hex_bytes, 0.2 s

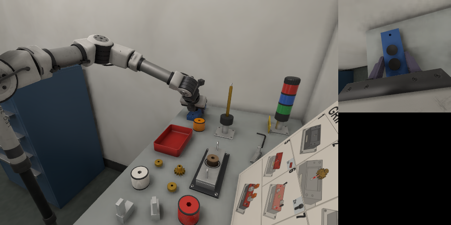R 131 385 813, 28 74 61, 90 1 -43, 52. Base. Camera 409, -1 44 90, 100 2 0

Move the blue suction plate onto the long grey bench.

7F180381E7F87EE7FC648800800800
